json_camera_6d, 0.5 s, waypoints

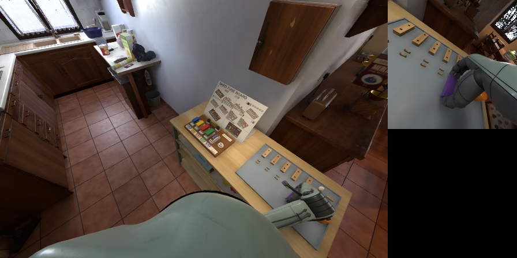R 526 352 679, 0 65 76, 86 -39 33, 69, tips 19 14 149, 31 102 150, 8 103 150, -13 50 69. Base. Camera 1614, 0 -65 -76
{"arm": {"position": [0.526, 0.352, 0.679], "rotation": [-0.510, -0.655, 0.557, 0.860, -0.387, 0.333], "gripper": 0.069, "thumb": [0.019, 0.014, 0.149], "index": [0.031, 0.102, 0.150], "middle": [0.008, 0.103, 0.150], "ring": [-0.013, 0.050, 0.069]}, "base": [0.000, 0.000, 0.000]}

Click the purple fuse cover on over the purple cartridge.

{"arm": {"position": [0.461, 0.283, 0.701], "rotation": [-0.529, -0.646, 0.550, 0.848, -0.404, 0.342], "gripper": 0.054, "thumb": [0.023, 0.039, 0.146], "index": [0.030, 0.084, 0.148], "middle": [0.007, 0.093, 0.148], "ring": [-0.014, 0.052, 0.068]}, "base": [0.000, 0.000, 0.000]}
